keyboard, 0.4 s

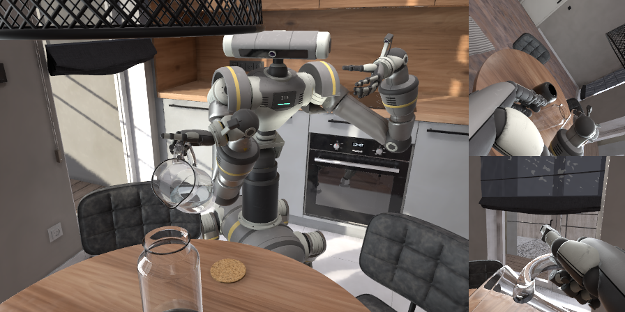R -148 310 772, -49 65 -58, -87 -39 31, 0, tips 54 80 67, 19 35 55, 4 38 51, -10 38 50, -24 37 60. L 330 152 1010, -99 4 -10, -11 -38 92, 81, tips 13 10 103, 18 -89 104, 3 -89 105, -11 -90 102, -24 -88 86. Camera 1416, 0 36 93, 100 1 0

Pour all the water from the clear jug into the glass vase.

R> d3 s14 i9 index 0 -1 -1 middle 0 -1 -1 little 0 0 -1
